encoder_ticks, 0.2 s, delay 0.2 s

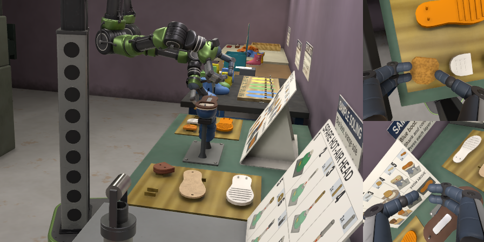R joints 51 -15 121 57 -58 82, 440 -499 1051, 56 -43 -71, -81 -47 -36, 16, tips 0 -17 129, 12 16 131, -12 16 131. L joints -20 1 80 44 -79 60, 457 -4 825, 27 -18 -95, -57 -82 -1, 40, tips 0 29 129, 12 -28 131, -12 -29 131. Torso joints 760. Base. Camera 34 -1941 1305, 16 95 -27, 99 -16 5
2623,1873,3420,2696,1384,2976,16,0,-17,129,12,16,131,-12,16,131,1824,2061,2957,2545,1148,2732,40,0,29,129,12,-28,131,-12,-29,131,760,0,0,2048

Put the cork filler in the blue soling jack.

2623,1873,3420,2696,1384,2976,15,0,-16,130,12,16,131,-12,16,131,1833,1991,3028,2541,1183,2507,25,0,23,127,12,-24,130,-12,-25,130,760,0,0,2048
